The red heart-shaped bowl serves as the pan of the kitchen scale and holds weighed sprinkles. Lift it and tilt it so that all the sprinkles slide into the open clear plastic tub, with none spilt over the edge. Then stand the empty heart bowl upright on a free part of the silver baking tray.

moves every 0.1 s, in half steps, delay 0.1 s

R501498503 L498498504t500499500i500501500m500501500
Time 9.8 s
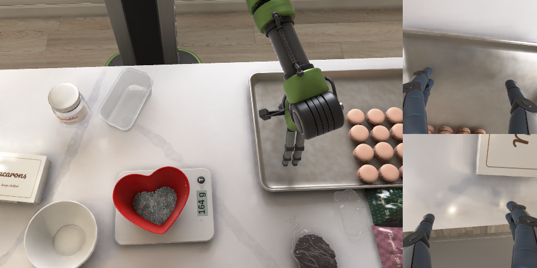C565 R351711345500600500505500400126t500425646i512574647m488574647e373627407 L550711354500600500495500600126t500575645i512426647m488426647e523627414

L499498502498502499500t500491500i500509500m500509500
L499498502498506499500t500488500i500512500m500512500
L502498501496516498500t500489500i500511500m500511500
L502496501493528497500t500489500i500511500m500511500
L502494501491538496500t500489500i500511500m500511500
L501492503492546494500t500489500i500511500m500511500
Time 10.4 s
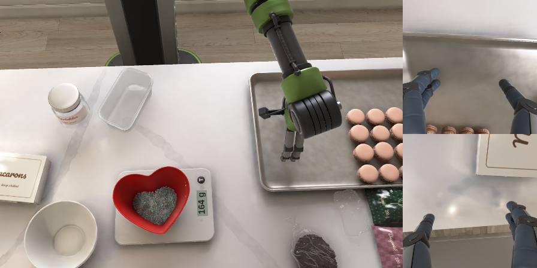C565 R351711345500600500505500400126t500425646i512574647m488574647e373627406 L551711354501600498505502600102t500560646i512441647m488441647e521630416

L499486502492550492500t500489500i500511500m500511500
L497480503492552492500t500489500i500511500m500511500
L495472502493552491500t500489500i500511500m500511500
L494466504495552491500t500489500i500511500m500511500
L492458503496552489500t500489500i500512500m500512500
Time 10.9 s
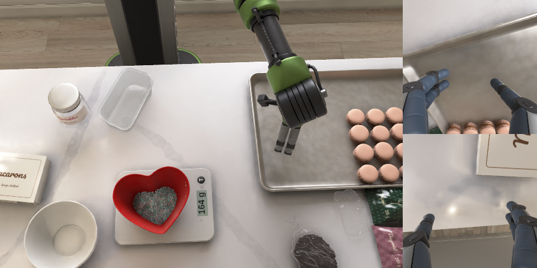C565 R351711345500600500505500400126t500425646i512574647m488574647e373627406 L550708353503600492538506592069t500543646i512458647m488458647e515637424

L488452502497552488500t500488500i500512500m500512500
L487446499497552488500t500488500i500512500m500512500
L484440497497550488500t500498500i500501500m500501500
L481436494497550488500t500492498i500507499m500507499
L476432494497550488500t500495500i500505500m500505500
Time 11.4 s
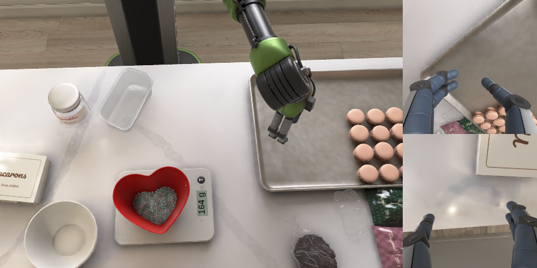C565 R351711345500600500505500400126t500425646i512574647m488574647e373627406 L548698353507599487568505573042t500530646i512471647m488471647e510642432

L473432493497552488500t500492498i500507499m500507499
L469430491494552489500t500485495i500512497m500512497
L467432490494552489500t500496499i500503499m500503499
L464432489494552489500t500492498i500507498m500507498
L458436491496552489500t500507503i500496502m500496502
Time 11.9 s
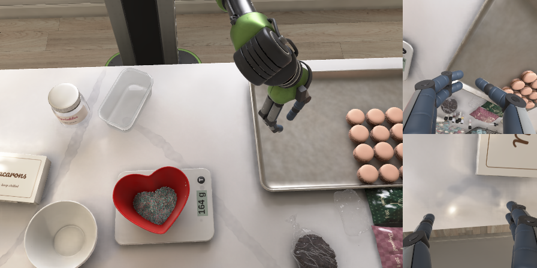C565 R351711345500600500505500400126t500425646i512574647m488574647e373627406 L542685350509598481589500545019t500517643i512481645m488481645e506645438

L455438489496552489500
L449444491495552491500
L446448490495552491500
L441454490494552493500
L439460489494552493500
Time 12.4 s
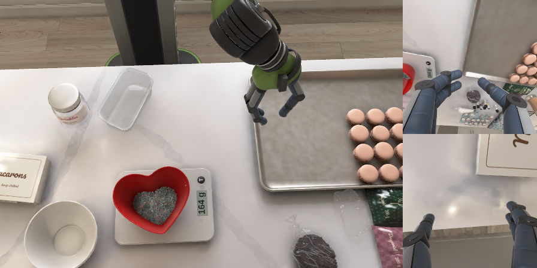C565 R351711345500600500505500400126t500425646i512574647m488574647e373627406 L533673348508597475599495511029t500523645i512478647m488478647e503647443

L435464489496552494500t500501500
L433470489496552494500
L430476485496552494500
L428482484495554496500
L425486481495554496500
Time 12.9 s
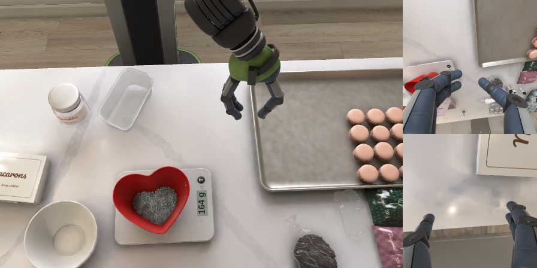C565 R351711345500600500505500400126t500425646i512574647m488574647e373627406 L519667345503596471596490475030t500524645i512478647m488478647e500648446

L426492479497554497500
L425496476497552497500
L426502475497552497500
L425508472495552496500
L426514470495552496500
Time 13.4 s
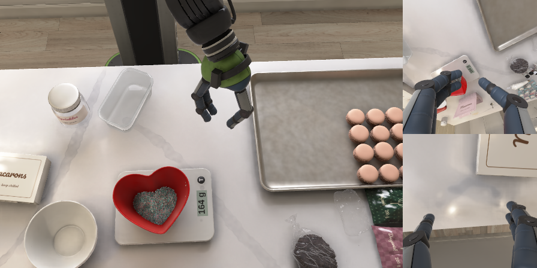C565 R351711345500600500505500400126t500425646i512574647m488574647e373627406 L504666340495595470581487443030t500524645i512478647m488478647e498649447

L426520470496554494500
L428526471496554494500
L429534472496554494500
L431540473496552494500
L433548473495552491500
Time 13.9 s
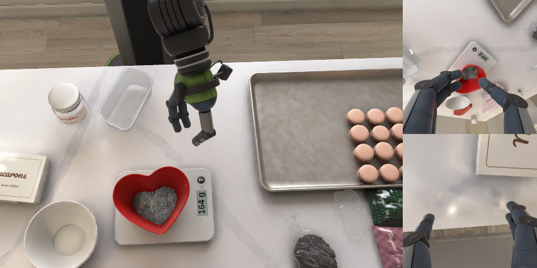C565 R351711345500600500505500400126t500425646i512574647m488574647e373627406 L489671334488595471555482418030t500524645i512478647m488478647e496648446

L435556474495552491500
L436562477493550491500
L441564481493548491500
L452556486492540492500
L465542491495528496500
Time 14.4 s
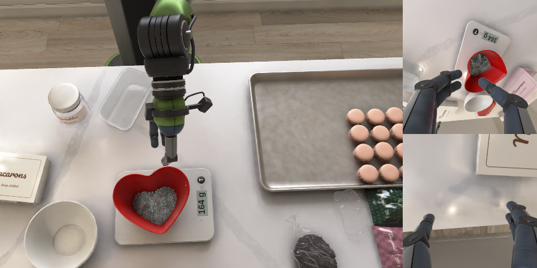C565 R351711345500600500505500400126t500425646i512574647m488574647e373627406 L476683329485595473522477405030t500524645i512478647m488478647e495648445

L480526496497518497500
L491514501
L497504501498504499500
hold
L501500503
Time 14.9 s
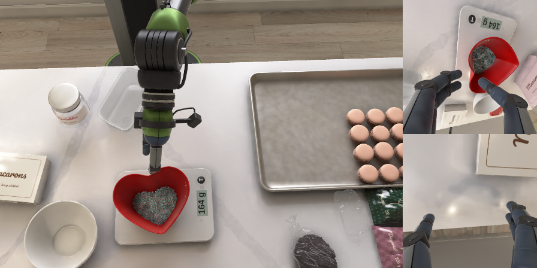C565 R351711345500600500505500400126t500425646i512574647m488574647e373627406 L473687327484595473512475404030t500524645i512478647m488478647e495648444

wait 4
L503498503
hold
hold
L503498503
hold
hold
L502502496
L500510489
L497526481
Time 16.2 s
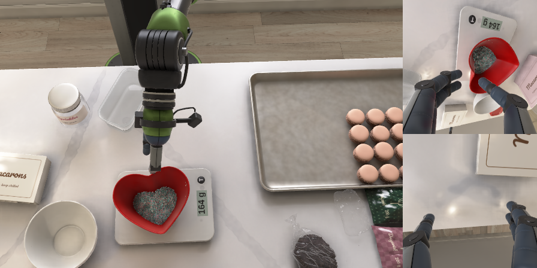C565 R351711345500600500505500400126t500425646i512574647m488574647e373627406 L473688327484595473512475404030t500524645i512478647m488478647e495648444

L494542473
L492554473
L491558476
L492556483
L492546488
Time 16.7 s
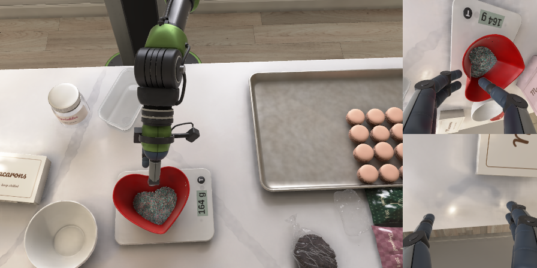C565 R351711345500600500505500400126t500425646i512574647m488574647e373627406 L471697322484595473512475404030t500524645i512478647m488478647e494646439

L494534493
L497522497
L499512497
hold
hold
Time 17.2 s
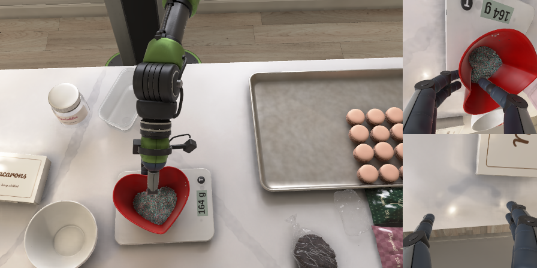C565 R351711345500600500505500400126t500425646i512574647m488574647e373627406 L470703320484595473512475404030t500524645i512478647m488478647e493645437

hold
hold
Lt500496500i500506500m500506500
hold
Lt500496500
Lt500496500i500506500m500506500
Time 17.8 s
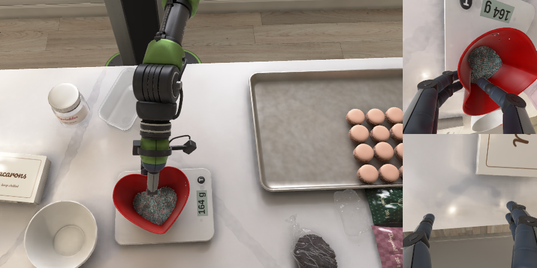C565 R351711345500600500505500400126t500425646i512574647m488574647e373627406 L470703320484595473512475404020t500520645i512483647m488483647e493645437

Lt500496500i500506500m500506500
Lt500496500i500506500m500506500
Lt500496500i500506499m500506499
Lt500496500i500506499m500506499
Lt500496500i500506500m500505500
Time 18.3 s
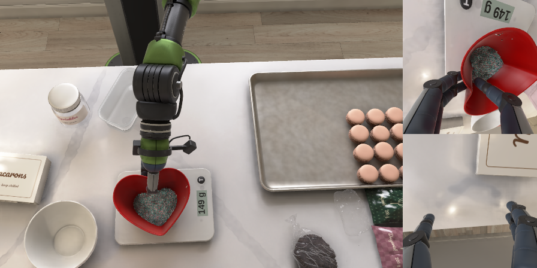C565 R351711345500600500505500400126t500425646i512574647m488574647e373627406 L470703320484595473512475404008t500515645i512490647m488490646e493645437

Lt500496500i500505500m500505500
Lt500499500i500501500m500501500
Lt500492497i500506497m500506497
Lt500483491i500512493m500512493
Lt500478488i500517491m500517491
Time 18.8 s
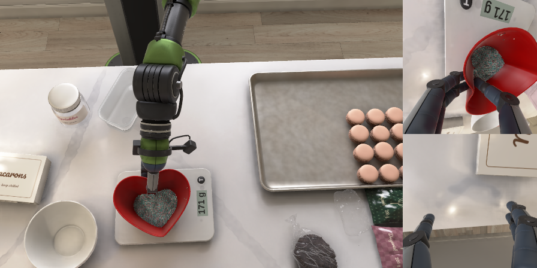C565 R351711345500600500505500400126t500425646i512574647m488574647e373627406 L470703320484595473512475404002t500512645i512493646m488493646e493645437

L501496503m500516492
L501490503500498500500i500517491m500516492
L499480506502496501500i500517492
L495470507502492501500
L489458510504486502500
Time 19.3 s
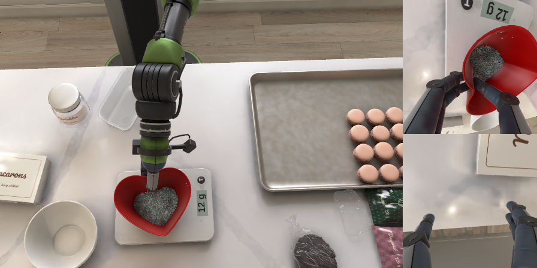C565 R351711345500600500505500400126t500425646i512574647m488574647e373627406 L470701321484595474514476404001t500511644i512493646m488494646e493645437

L483446514507478503500
L477440518511470505500
L471436522513464506500
L466438529514460508500
L463442534516456509500
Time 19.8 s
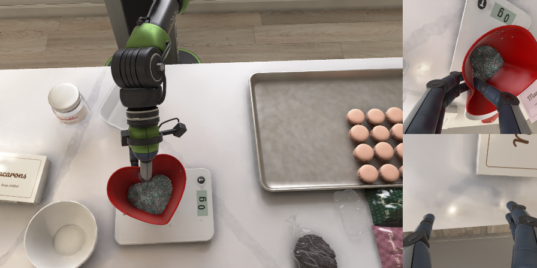C565 R351711345500600500505500400126t500425646i512574647m488574647e373627406 L465691324486596477533483407001t500511644i512493646m488494646e490644437

L461446540517456512500
L459450544519456512500
L458452547518458514500
L454456550518458514500
L456462553517458516500
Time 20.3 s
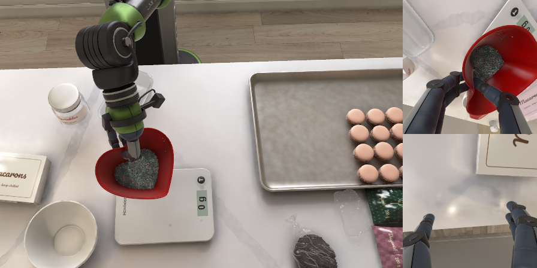C565 R351711345500600500505500400126t500425646i512574647m488574647e373627406 L457681332483597484560497420001t500511644i512493646m488494646e486643435

L455466555516458518500
L457468555515458520500
L457470555515458522500
L459474554515460522500
L461478555514460523500
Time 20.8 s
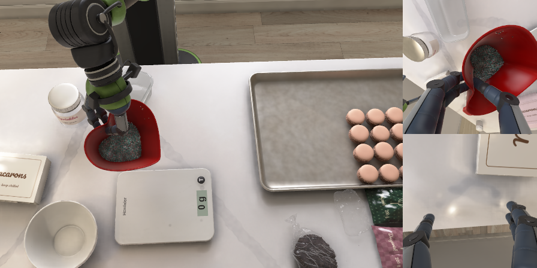C565 R351711345500600500505500400126t500425646i512574647m488574647e373627406 L447675343474596488579514441001t500511644i512493646m488494646e483643436

L463480556511460524500
L465482555511460524500
L465484555509460525500
L469486552509460525500
L472488551506460527500
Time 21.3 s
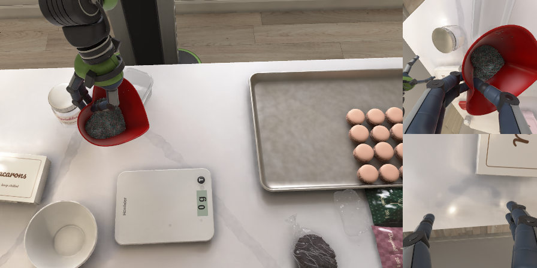C565 R351711345500600500505500400126t500425646i512574647m488574647e373627406 L440672353461591485588532466001t500511644i512493646m488494646e483645440

L475490548506460527500
L477490544503462528500
L480492541501462529500
L483492539499462528500
L488494538499462528500
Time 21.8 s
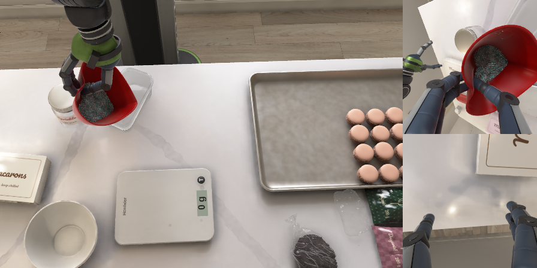C565 R351711345500600500505500400126t500425646i512574647m488574647e373627406 L434670361450583474587549490001t500511644i512493646m488494646e486648448

L492494534498462530500
L494496530496462529500
L498496525494462528500
L502498520493462527500t500480490i500518491
L504496515491464527500
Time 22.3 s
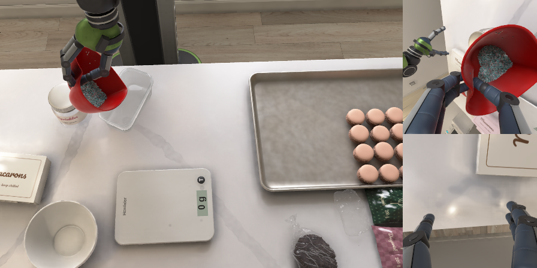C565 R351711345500600500505500400126t500425646i512574647m488574647e373627406 L433670366444572458576565510001t500511644i512493646m488494646e490651457

L509496510492466525500
L508496508491472520500
L508498506494480515500
L505498504496488509500
L503498503498494506500
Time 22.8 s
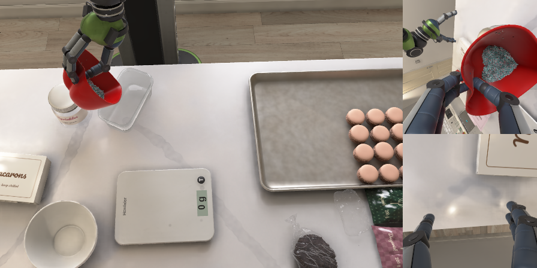C565 R351711345500600500505500400126t500425646i512574647m488574647e373627406 L434669367444562445564574519001t500511644i512493646m488494646e494652464

hold
hold
hold
hold
hold
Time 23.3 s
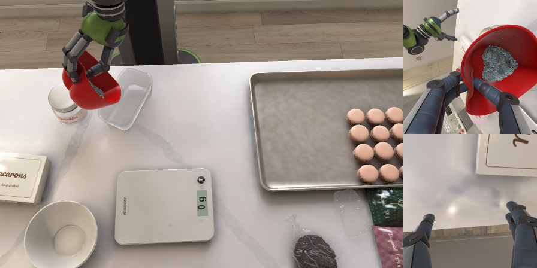C565 R351711345500600500505500400126t500425646i512574647m488574647e373627406 L434669367444561444563575520001t500511644i512493646m488494646e495652465

hold
hold
hold
hold
hold
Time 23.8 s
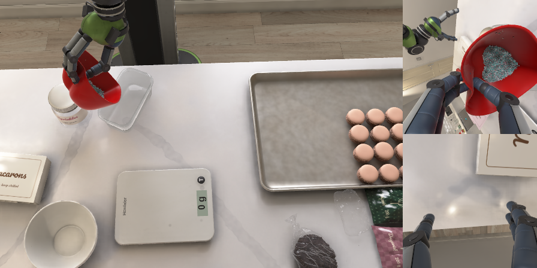C565 R351711345500600500505500400126t500425646i512574647m488574647e373627406 L434669367444561444563575520001t500511644i512493646m488494646e495652465

hold
hold
L506498502497498503500
L509500504495496507500
L517502505490490513500
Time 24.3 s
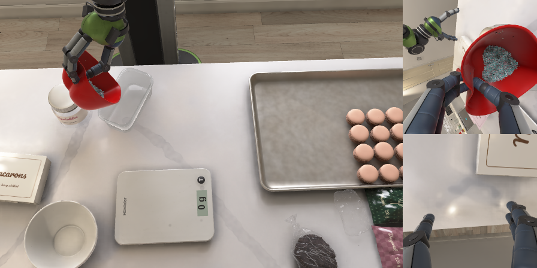C565 R351711345500600500505500400126t500425646i512574647m488574647e373627406 L434669366444560443562576519001t500511644i512493646m488494646e495652466

L525504507484486522500
L531506509479486528500
L534506512478486532500
L533508514478490532500
L530508517478494530500
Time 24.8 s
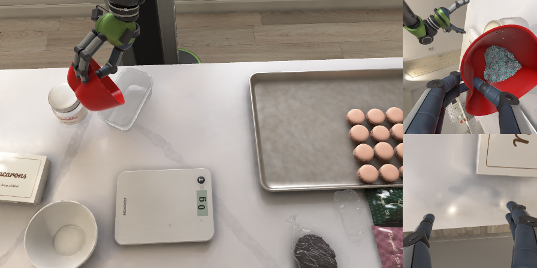C565 R351711345500600500505500400126t500425646i512574647m488574647e373627406 L439670367441542432546588514001t500511644i512493646m488494646e502652478

L525508517482498527500
L523508517483498523500
L520508515485498520500
L516506513487500516500
L512504512490500513500
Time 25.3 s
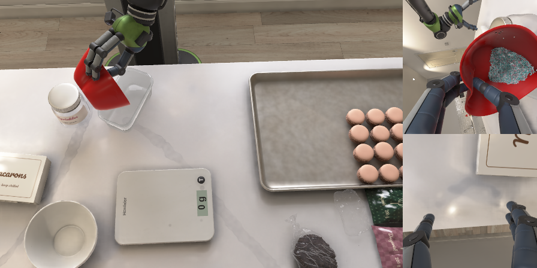C565 R351711345500600500505500400126t500425646i512574647m488574647e373627406 L443672370436525427532595504001t500511644i512493646m488494646e507651489

L513502510491500511500
L511502509493500510500
L511502509493500510500t500481491i500518490
L511502509493500510500
L511502509492500509500
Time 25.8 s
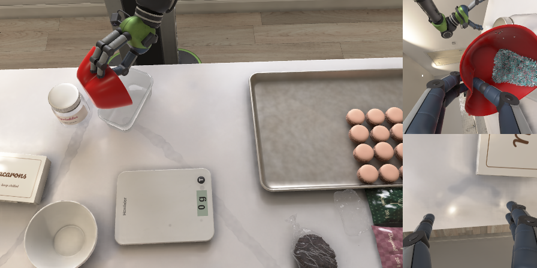C565 R351711345500600500505500400126t500425646i512574647m488574647e373627406 L445672371435516426525597500001t500511644i512493646m488494646e507650494

L511500509492500509500
L510500511492500509500
L510500511493500510500
L511500509493500510500
L509498508493498510500
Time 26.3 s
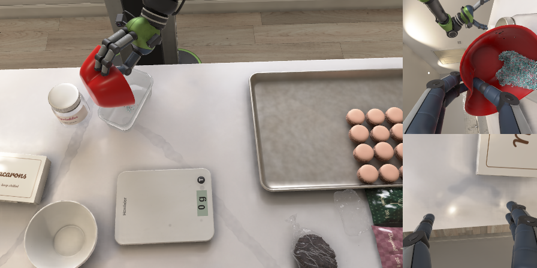C565 R351711345500600500505500400126t500425646i512574647m488574647e373627406 L447672373434508425518598495001t500511644i512493646m488494646e508649498

L509500508492500509500
L511500509492500509500
L511500509492500509500
L511498509493500510500
L510498511493500510500
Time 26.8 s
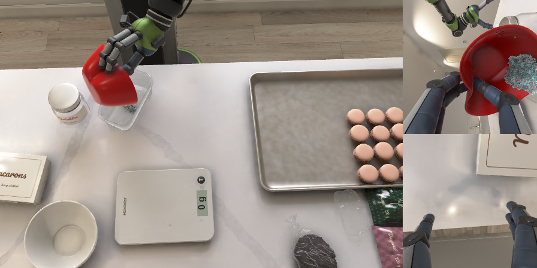C565 R351711345500600500505500400126t500425646i512574647m488574647e373627406 L449672374434499425511599489001t500511644i512493646m488494646e508648501

L510500511493500510500
L510502511493500510500
L511502509492500509500
L511500509491500511500
L510500511491500511500
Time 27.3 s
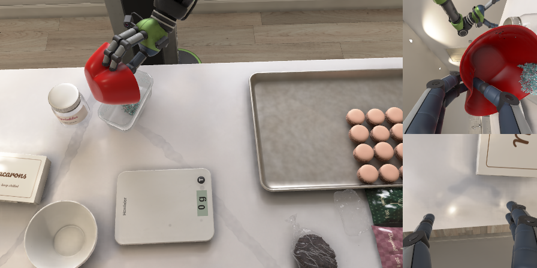C565 R351711345500600500505500400126t500425646i512574647m488574647e373627406 L451673375434492425505599485001t500511644i512493646m488494646e507648503

L512502512490500513500
L514502513490500513500
L516502513489500515500
L516504513489500515500
L516504513488500517500
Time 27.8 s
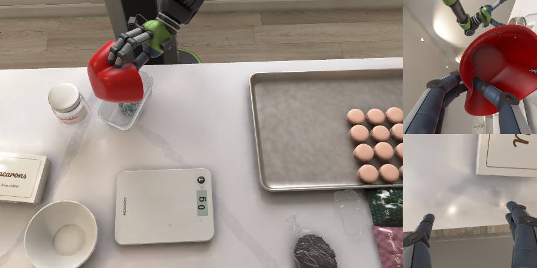C565 R351711345500600500505500400126t500425646i512574647m488574647e373627406 L453673378435480427495597478001t500511644i512493646m488494646e506647505

L516504513489500515500
L519504512489500515500
L516506513489500515500
L517506512488500517500
L515506511489500515500
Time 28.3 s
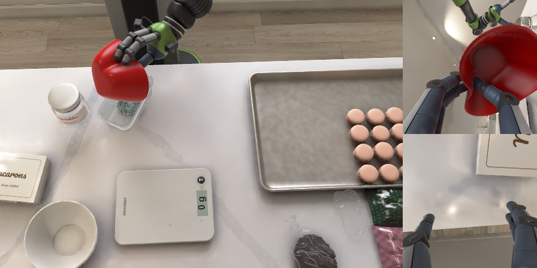C565 R351711345500600500505500400126t500425646i512574647m488574647e373627406 L456674380438468428485594471001t500511644i512493646m488494646e504647506

L515504511489498515500
L513502510491498511500
hold
L507500505496500505500
hold
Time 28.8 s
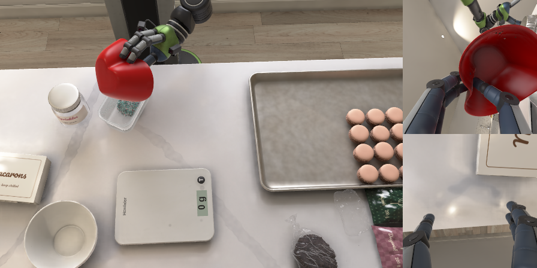C565 R351711345500600500505500400126t500425646i512574647m488574647e373627406 L458675381440461430480592467001t500511644i512493646m488494646e503647506

hold
hold
hold
L499496502501500498500
L499494502502502496500
L498488499506504492500
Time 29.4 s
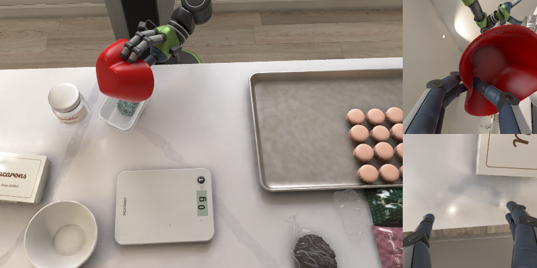C565 R351711345500600500505500400126t500425646i512574647m488574647e373627406 L458674381440461430480592467001t500511644i512493646m488494646e503647506

L499482497507506488500
L501476494512508481500
L505472489516510474500
L513470484521510467500
L522470479522510464500
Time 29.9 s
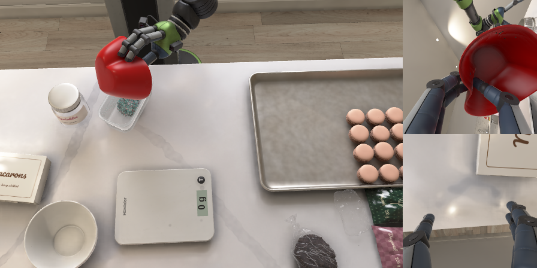C565 R351711345500600500505500400126t500425646i512574647m488574647e373627406 L458671380433473431489596474001t500511644i512493646m488494646e501647506

L534472477526508461500
L543474475525508456500
L554478475526508455500
L561478474524510454500
L568482475524510454500
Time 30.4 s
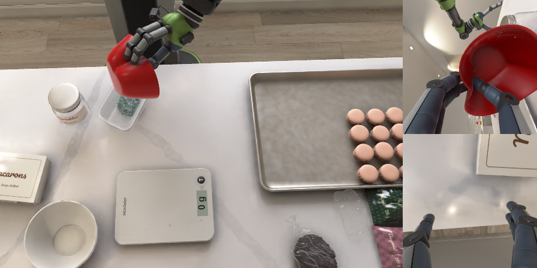C565 R351711345500600500505500400126t500425646i512574647m488574647e373627406 L465667375425505434515598490001t500511644i512493646m488494646e498649499

L574484475523510456500
L578486477523510456500
L582488477522510455500
L586494476522512453500
L588496477521512452500
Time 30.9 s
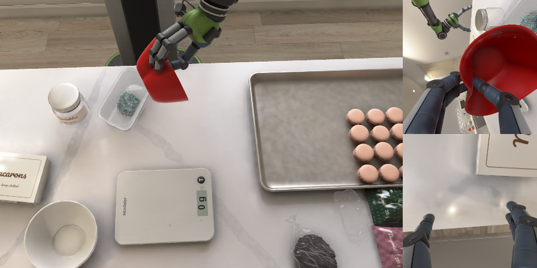C565 R351711345500600500505500400126t500425646i512574647m488574647e373627406 L480665370428538442544590503001t500511644i512493646m488494646e499652482

L591502476520512454500
L593506477520512454500
L595510478520512454500t500482491m500517491
L596512480519512451500
L596518480517512451500
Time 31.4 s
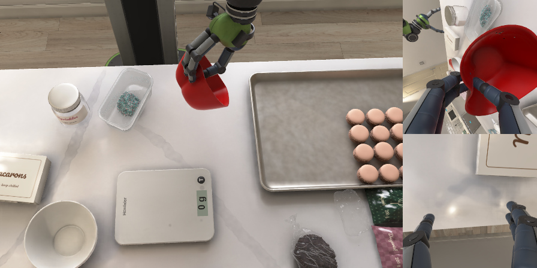C565 R351711345500600500505500400126t500425646i512574647m488574647e373627406 L498667365440566454570570510001t500511644i512493646m488494646e502652465

L596522480516512452500
L595528482514512452500
L594532484514512452500
L592536488513512449500
L591540487513512449500
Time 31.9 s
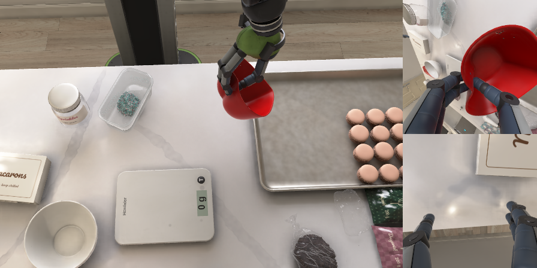C565 R351711345500600500505500400126t500425646i512574647m488574647e373627406 L519674361465588468591540509001t500512644i512493646m488494645e505651455

L587546490513512449500
L583552490511512448500
L577556492510512447500
L572562494509512449500
L564568497509512449500
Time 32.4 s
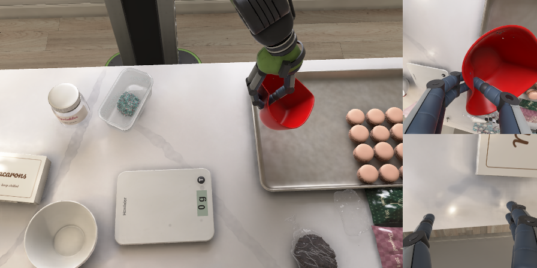C565 R351711345500600500505500400126t500425646i512574647m488574647e373627406 L535683359491597476599510504001t500512644i512494646m488494645e504650453

L558574497508512451500
L549580497506512457500
L540580498504510465500
L526574500501508477500
L517564501500506485500
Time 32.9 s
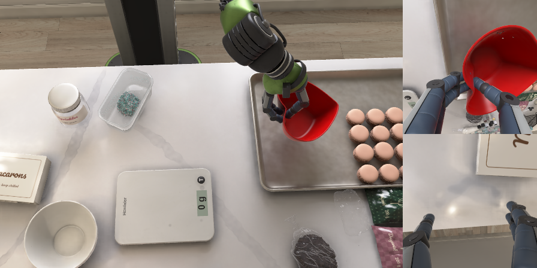C565 R351711345500600500505500400126t500425646i512574647m488574647e373627406 L547699358519596481598480496001t500512644i512494646m488494645e504651455

L508550501
L504536502
L501524503
L498514504
hold
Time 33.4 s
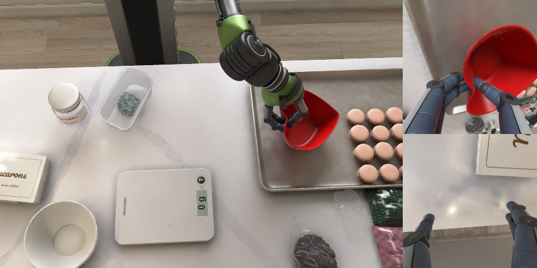C565 R351711345500600500505500400126t500425646i512574647m488574647e373627406 L548706358522595480597476495001t500512644i512494646m488494645e503651455

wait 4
Lt500486494i500514493m500512494
L499496502t500495498i500505498m500504498
Lt500501500i500499500m500499500
L499494502t500502500i500498500m500498500
Lt500503500i500497500m500497500
